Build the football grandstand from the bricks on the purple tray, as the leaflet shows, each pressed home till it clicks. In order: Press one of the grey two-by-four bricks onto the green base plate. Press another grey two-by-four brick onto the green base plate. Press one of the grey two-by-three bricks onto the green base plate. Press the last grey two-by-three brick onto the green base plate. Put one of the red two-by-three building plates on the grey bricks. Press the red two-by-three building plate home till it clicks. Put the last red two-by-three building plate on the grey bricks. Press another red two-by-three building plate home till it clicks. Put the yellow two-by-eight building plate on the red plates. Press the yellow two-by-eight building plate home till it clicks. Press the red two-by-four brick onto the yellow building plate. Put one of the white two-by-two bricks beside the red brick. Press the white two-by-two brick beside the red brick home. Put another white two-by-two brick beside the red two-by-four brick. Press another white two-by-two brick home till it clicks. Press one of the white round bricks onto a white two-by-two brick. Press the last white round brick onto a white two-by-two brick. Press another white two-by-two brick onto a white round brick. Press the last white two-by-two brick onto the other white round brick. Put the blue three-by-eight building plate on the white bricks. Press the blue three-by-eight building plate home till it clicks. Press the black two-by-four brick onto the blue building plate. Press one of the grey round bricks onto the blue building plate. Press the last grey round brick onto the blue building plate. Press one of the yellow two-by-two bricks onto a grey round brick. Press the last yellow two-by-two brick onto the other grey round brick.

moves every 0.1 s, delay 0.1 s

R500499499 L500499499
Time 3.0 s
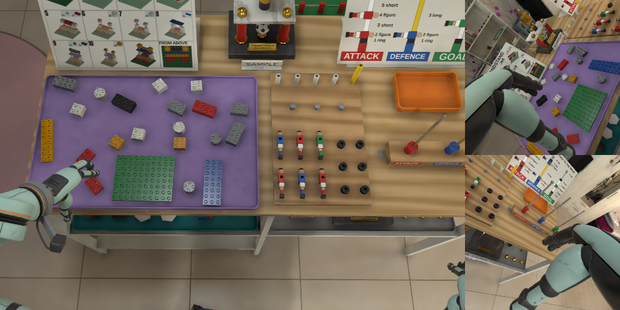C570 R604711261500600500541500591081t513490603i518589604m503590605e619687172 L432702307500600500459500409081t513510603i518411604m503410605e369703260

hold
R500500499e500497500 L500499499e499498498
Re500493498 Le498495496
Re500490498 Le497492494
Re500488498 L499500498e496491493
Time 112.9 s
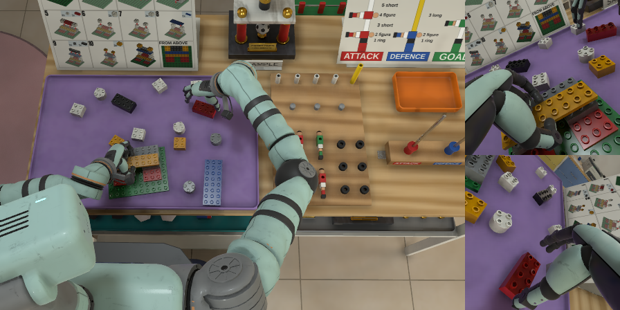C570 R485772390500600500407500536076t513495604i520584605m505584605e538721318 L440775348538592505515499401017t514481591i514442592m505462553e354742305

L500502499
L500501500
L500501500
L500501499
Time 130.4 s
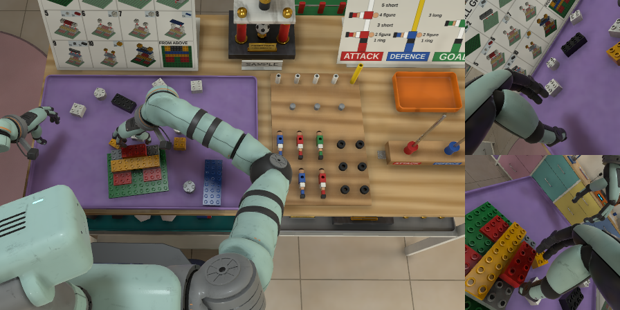C570 R442766359501600500400501496047t513509605i520569605m505569605e526724322 L386759364500600500469500405048t513491605i520431605m505430606e323711297

R517499520501519500500t501515498i499491499m500492499 L516518541t500498500i500501500m500501500
R517500519501519500500t500501500i500498500m500498500 L515516537501499500500t500490499i500504499m500504499
R516500519500519500500t500508499i500496500m500495500 L511511527t500500499i500501500m500501500
R516501519500518500500t499494500i500503500m500502500 L507506516t500494500i500503500m500504500
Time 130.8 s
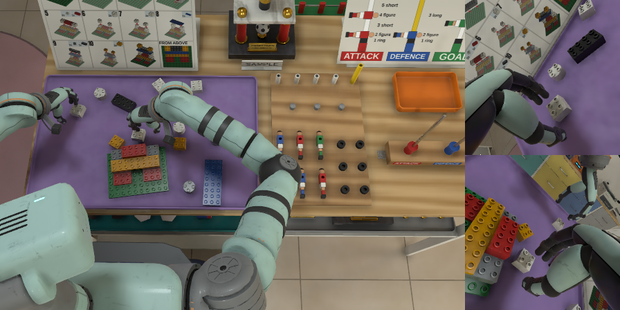C570 R450766370500600501404500527033t513518604i520563605m505564605e531723321 L394770385500600499469499405045t513490605i520433605m505432605e336719310

R516501519501518500500m500502500 L503502507t500502500i500498500m500498500
R516501520501519500500i500503500 Li500498500m500498500
R516501520500519500500
R516501519500518500500
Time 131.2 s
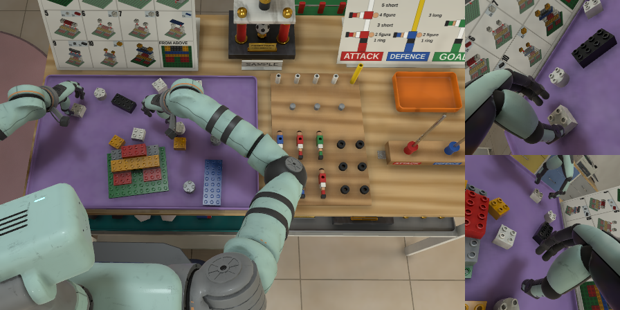C570 R457767379500600500416500554040t512513604i520566605m505566605e533723320 L396772390500600499469499405042t513488604i520433605m505433605e340721312

R516502519501518500500
R516502520501518500500
R516502520500519500500
R516502519500519500500
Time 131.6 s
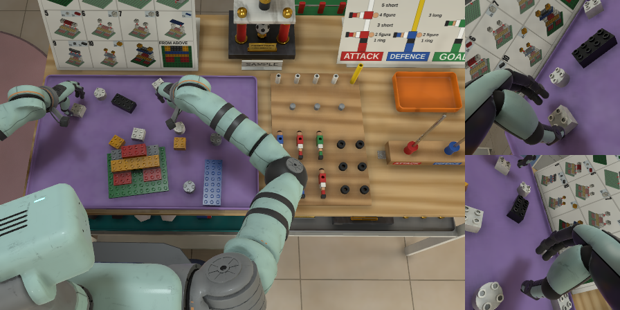C570 R464768388500600500434500575042t512512604i520566605m505566605e533723320 L396772390500600500469500405044t513489604i520432605m505432605e340721312

R515502519501518499500
R515502520501518499500
R516502520501519500500
R516503519501519500500 L500499499
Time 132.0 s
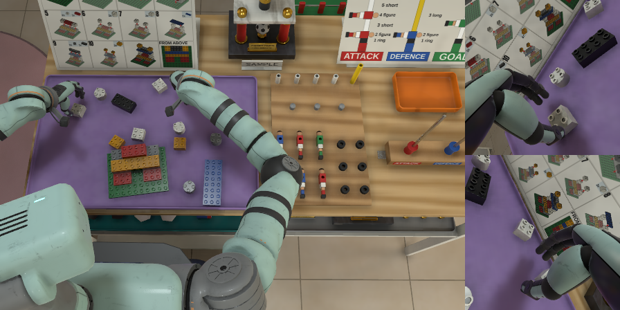C570 R470770396500600500455500589042t512512604i520566605m505566605e531723321 L396772390500600500470500405044t513489604i520432605m505432605e340721312

R515503518500517500500
R513502516500516500500
R510501512501512499500
R506500507501507499500
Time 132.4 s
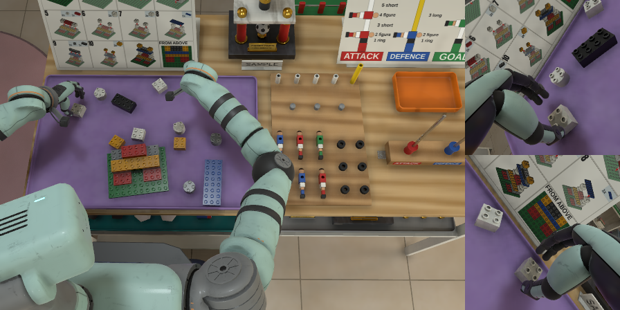C570 R478772406500600499485501599042t512512604i520566605m505566605e526723323 L396772390500600500470500405044t513489604i520432605m505432605e340721312

R503499502
R501498499500501500500
hold
hold
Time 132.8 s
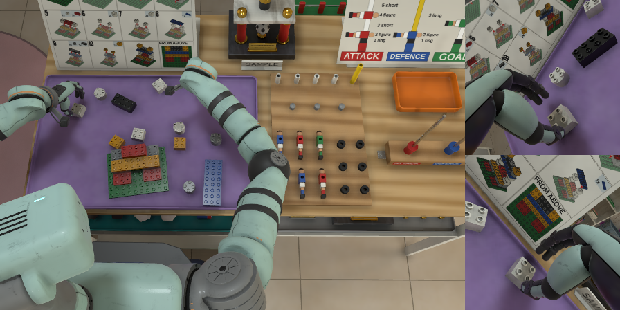C570 R480772408500600500491500600042t512512604i520566605m505566605e524723324 L396772390500600500470500405044t513489604i520432605m505432605e340721312

hold
R500499499
L500502499
L498508500
L498512500
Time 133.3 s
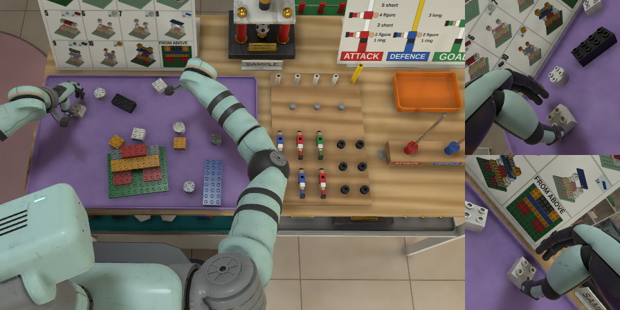C570 R480772408500600500491500600042t512512604i520566605m505566605e524723324 L396773390500600500469500405044t513489604i520432605m505432605e340721312

L499513499
L500511498t500495500i500505500m500505500
L501506498
L501501499t500495500i500505500m500505500
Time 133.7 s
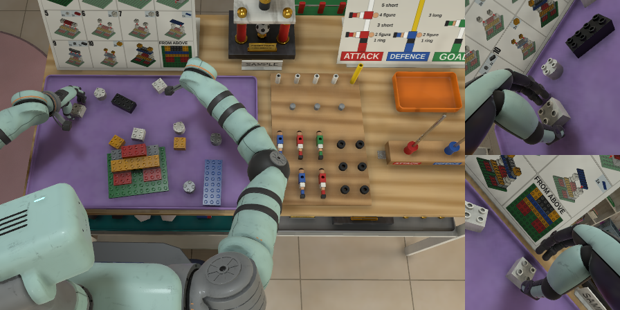C570 R480772408500600500491500600042t512512604i520566605m505566605e524723324 L395779390500600500470500405042t513488604i520433605m505433605e341724311

Lt500496500i500505500m500505500
Lt500496500i500505500m500505500
L500499499i500505500m500505500
Lt500501500i500505500m500505500
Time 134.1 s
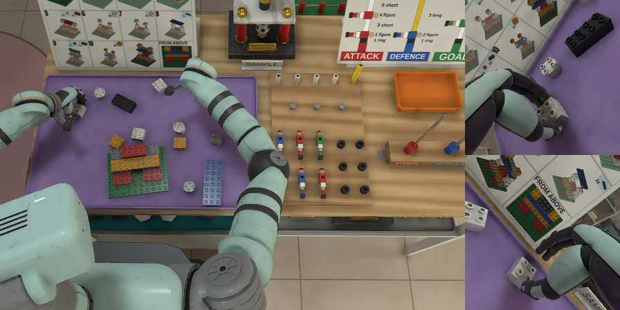C570 R480772408500600500491500600042t512512604i520566605m505566605e524723324 L395780390500600500470500405029t513483604i520441605m505441605e341724311

Lt500497500i500501500m500501500
Lt501489498i499504499m500503498
Lt501481495i499506498m500506497
Li499507498
L501495499t501482496i499509498m500509498
L501490499t501483496
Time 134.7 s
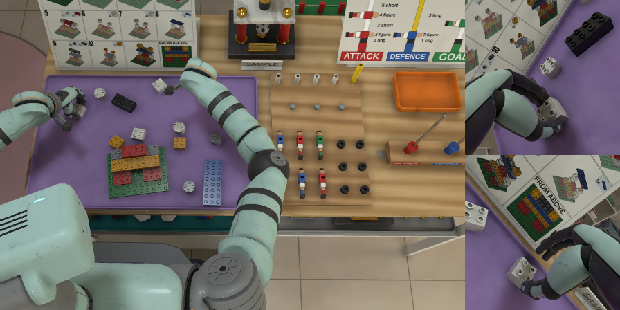C570 R480772408500600500491500600042t512512604i520566605m505566605e524723324 L395780390500600500470500405027t513481604i520441605m505441605e341724311

L504485495500498500500
L511481487500496500500
L519479479500493500500
L526480472500490500500
